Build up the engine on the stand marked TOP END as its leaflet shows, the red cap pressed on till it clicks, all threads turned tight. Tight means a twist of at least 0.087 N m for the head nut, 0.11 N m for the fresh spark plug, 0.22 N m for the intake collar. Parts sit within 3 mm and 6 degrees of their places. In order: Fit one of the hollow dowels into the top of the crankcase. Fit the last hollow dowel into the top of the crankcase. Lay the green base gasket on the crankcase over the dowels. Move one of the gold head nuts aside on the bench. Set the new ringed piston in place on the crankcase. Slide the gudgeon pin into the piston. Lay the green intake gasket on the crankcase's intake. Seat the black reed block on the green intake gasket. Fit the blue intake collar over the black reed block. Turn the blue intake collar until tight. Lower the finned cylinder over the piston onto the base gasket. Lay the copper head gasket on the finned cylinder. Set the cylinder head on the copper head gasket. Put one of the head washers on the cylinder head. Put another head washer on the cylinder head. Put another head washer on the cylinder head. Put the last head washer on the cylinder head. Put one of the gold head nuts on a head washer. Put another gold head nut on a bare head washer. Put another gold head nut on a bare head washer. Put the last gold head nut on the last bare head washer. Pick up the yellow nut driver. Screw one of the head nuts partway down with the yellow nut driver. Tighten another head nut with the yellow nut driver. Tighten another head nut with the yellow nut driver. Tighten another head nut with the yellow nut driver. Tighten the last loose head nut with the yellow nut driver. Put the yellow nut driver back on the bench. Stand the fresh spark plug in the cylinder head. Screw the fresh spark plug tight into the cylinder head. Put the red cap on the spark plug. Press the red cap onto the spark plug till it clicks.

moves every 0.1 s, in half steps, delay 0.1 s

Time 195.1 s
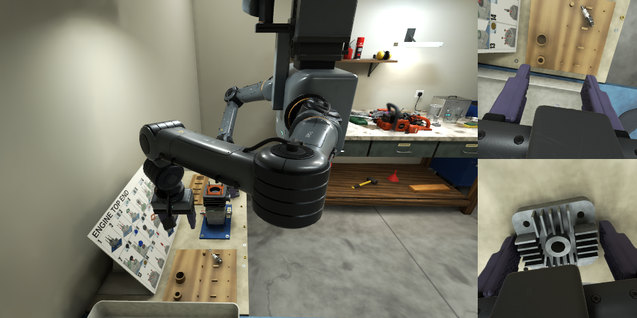C528 R489693516500600500476500597094e494577577 L458622377501597526600499498062e516546316

hold
R500500500500500500480
hold
hold
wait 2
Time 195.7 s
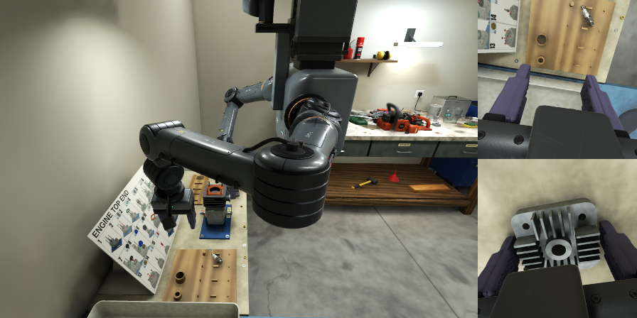C528 R489694516500600500476500597094e494578576 L458622377501597526600499498062e516546316

hold
hold
hold
R499486499
R498468496500498500500e494480503
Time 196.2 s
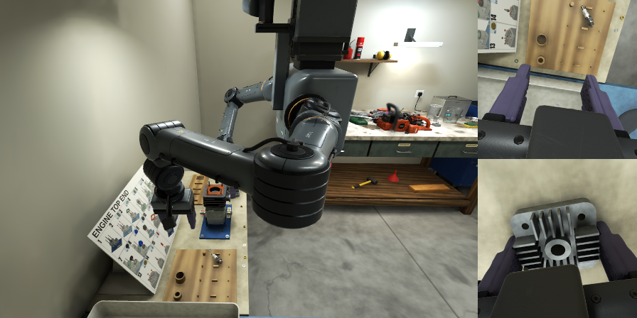C528 R489694516500600500476500597085e494578576 L458622377501597526600499498062e516546316

R494448486500488500500e486470498
R492432473500476500500e478466488
R489416459500466500500e467456480
R488406455500460500500e463450473
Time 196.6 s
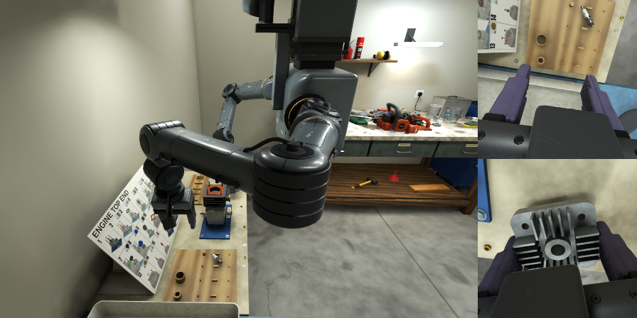C528 R488681512500600500464500593085e492573576 L458622377501597526600499498062e516546316

R486402454501458499500e460446467
R486400451501458499500e459442461
R486402448500458500500e462438458
R486402448500456500500e466438457
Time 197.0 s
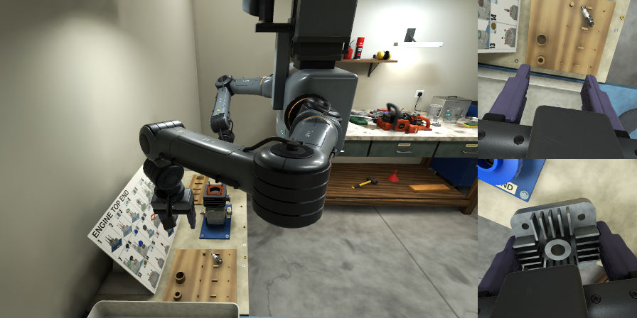C528 R485660501500600500436500577085e483561569 L458622377501597526600499498062e516546316

R486402448500456500500e471420455
R485406444500456500500e473406444
R481422430500452500500e471424429
R477442411499448499500e471436414
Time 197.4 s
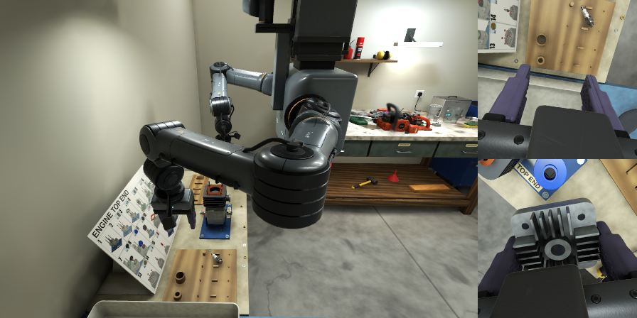C528 R482639490500600500414500551085e477544558 L458622377501597526600499498062e516546316

R475474399499450499500e471450395
R475498399500454500500e472476390
R478510410500462500500e478500407
R480512425499470501500e486508425
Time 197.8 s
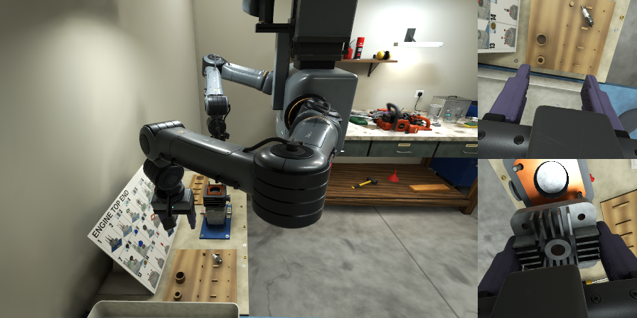C528 R477635468501600500401501516085e470534536 L458622377501597526600499498062e516546316

R485510447499478501500e492506448
R489506465499486501500e496504466
R495502485e498502487
Re500500497
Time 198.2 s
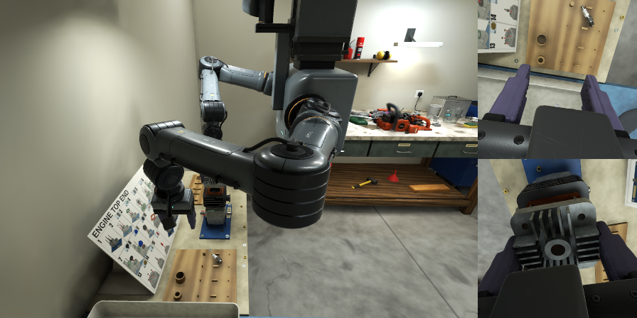C528 R474637457500600500400500502085e468535524 L458622377501597526600499498062e516546316

hold
hold
R500508500
R500518500501498499500
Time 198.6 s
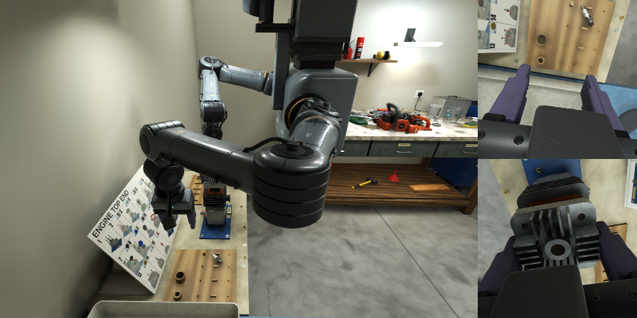C528 R474637457500600500400500502085e468535523 L458622377501597526600499498062e516546316

R500520500
R500516500500500500500
hold
hold
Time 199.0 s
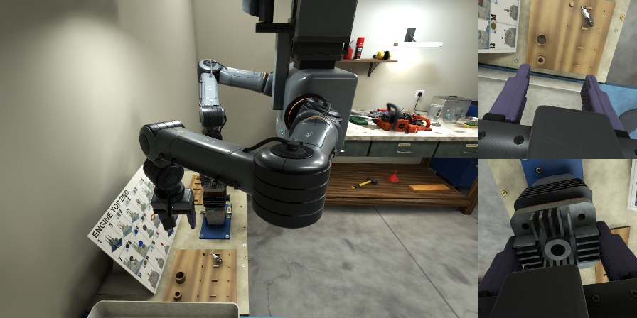C528 R474642457500600500400500501085e467538522 L458622377501597526600499498062e516546316

hold
hold
R500508500
R500518500
R500522500
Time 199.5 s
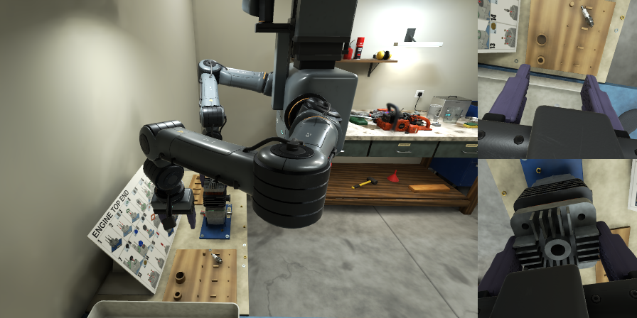C528 R474643457500600500400500501085e467539522 L458622377501597526600499498062e516546316

R500518500
R500510500
hold
hold
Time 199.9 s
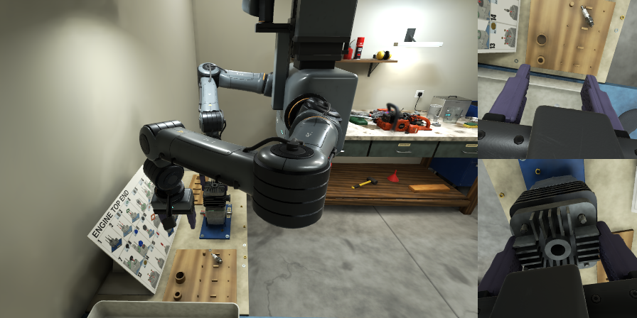C528 R474647457500600500400500501085e467542521 L458622377501597526600499498062e516546316

R500500500500500500510
hold
hold
hold
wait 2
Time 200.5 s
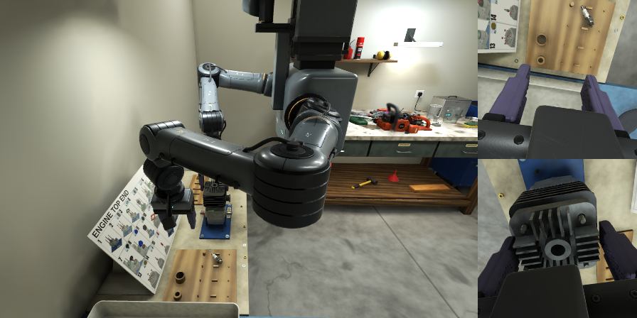C528 R474647457500600500400500501094e467542521 L458622377501597526600499498062e516546316

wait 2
R500486500 L502510507499502501462
R499472501 L505524515
R497458511e506468520 L508540527496504502500
R498454526499500499500e509464539 L512554536493506502500
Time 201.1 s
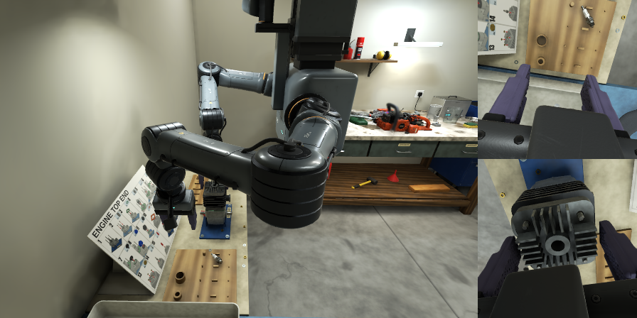C528 R474644457500600500400500501094e467540522 L459624379501597525600500497058e515547317

R490460554494500500500e516468576 L515568545492508503500
R486470581492500500500e525478607 L518578551492510503500e448510528
R485474599492500500500e537486624 L518584556490510502500
R484474601490500499500e550490628 L518584556490510502500
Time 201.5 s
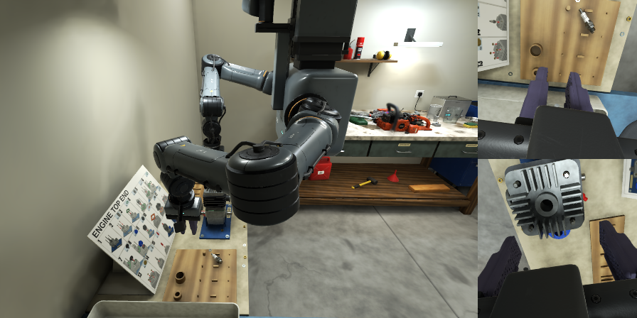C528 R472635469500600496400500501094e471534537 L462639388501598519600501491024e506549321

R485474602490500499500e562490623 L520584555490510502500
R485474602492502500500 L518582553490510502500
R484474601492502500500 L517582555492510503500
R484474601492500500500 L518582556492510503500
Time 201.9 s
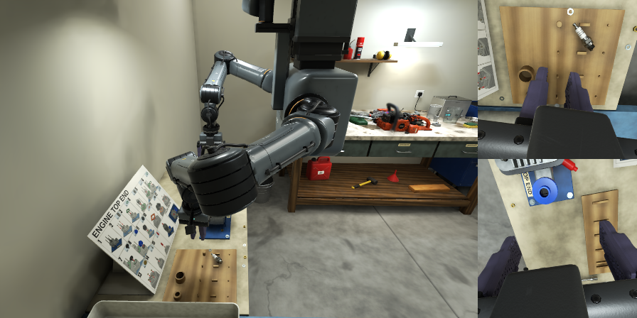C528 R469629491500599489400500502094e484532565 L466657400501599511599501484024e491555332

R483474602492500500500 L520584555490510502500
R484478604490500499500e594512578 L517580552490508502500e451550578
R484484604490500499500 L514570546492508500500e459542572
R484488601492500500500 L512558536494508500500
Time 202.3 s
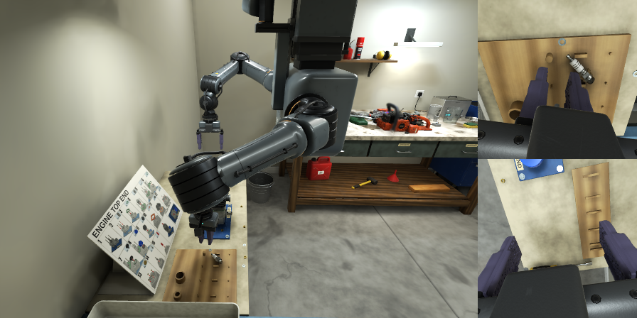C528 R465624514500598482400501502094e504534586 L470676413500600504597501477024e479567348

R485494591493502502500 L511542527496504502500
R488498577494502500500 L507526518497502500500
R490500554494500500500 L502512507497502500500
R492500534
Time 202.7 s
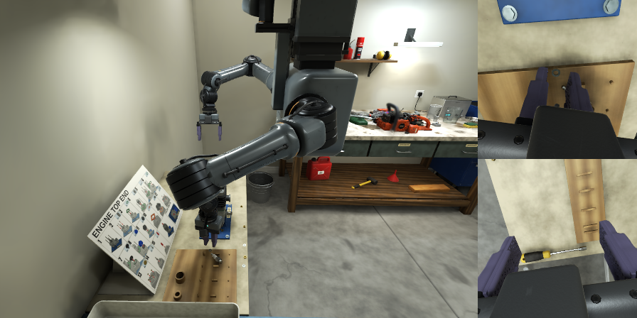C528 R462622534500597475400501502094e519540595 L472685419500600501596500473024e475574358

R498502517
hold
R500500500
hold
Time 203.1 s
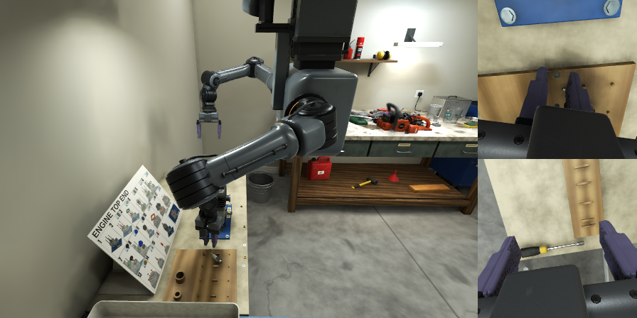C528 R461622538500597474400500502094e522541597 L472686419500600500596500472024e474574358

L500502500
L500510500
L500518497
L500522497
L500522497
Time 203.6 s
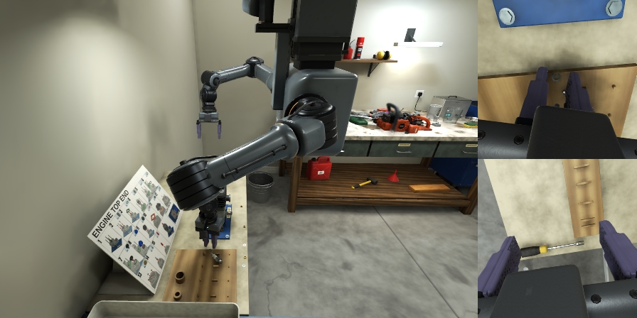C528 R461622538500597474400500502094e522541596 L472688419500600500596500472024e475575359

L500520500
L500516500
L500508500
hold
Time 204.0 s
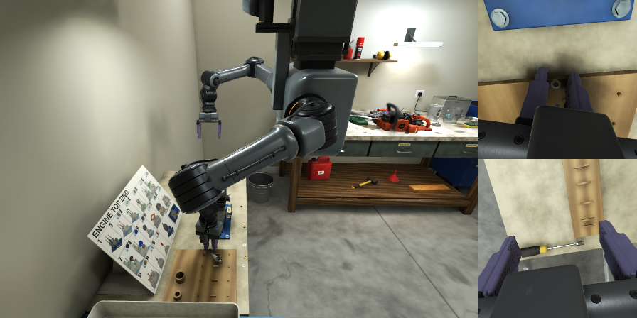C528 R461622538500597474400500502094e522541596 L472692419500600500596500472024e475578359

L500502500500500500486
hold
hold
hold
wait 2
